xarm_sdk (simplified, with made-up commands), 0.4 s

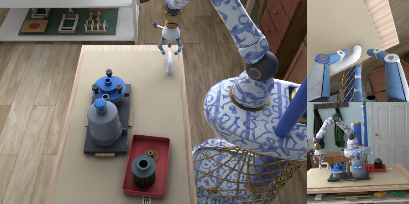R 440 -287 892, 1 0 -100, -75 -66 -1, 53, tips 0 -34 147, 30 17 146, -30 17 147. Base. Camera 268 817 1874, 14 -60 -78, -97 -23 0
arm.set_servo_cartesian([440.4, -287.4, 891.7, -179.5, 0.0, -48.4])
arm.set_gripper_position(317)
arm.move_thumb(0.0, -34.5, 146.7)
arm.move_index(30.2, 16.8, 146.4)
arm.move_middle(-29.8, 17.3, 146.7)
base.move(0.0, 0.0, 0.0)

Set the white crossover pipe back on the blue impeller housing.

arm.set_servo_cartesian([441.3, -287.0, 857.0, -179.5, -0.2, -48.3])
arm.set_gripper_position(316)
arm.move_thumb(0.0, -34.0, 146.6)
arm.move_index(30.0, 16.7, 146.4)
arm.move_middle(-29.4, 17.9, 146.9)
